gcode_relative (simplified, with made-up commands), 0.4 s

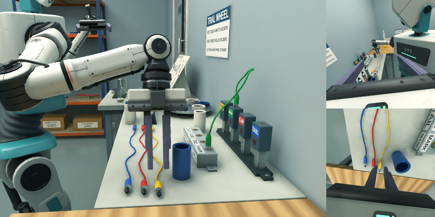R 99 -675 57, -19 -24 -95, 78 -62 0, 24. L 349 46 395, -41 -88 -22, -90 43 -5, 128. Camera -242 -1059 306, 66 71 -23, 73 -68 0

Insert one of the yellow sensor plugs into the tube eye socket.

T1 G91 G1 X-7.3 Y-9.7 Z-36.7
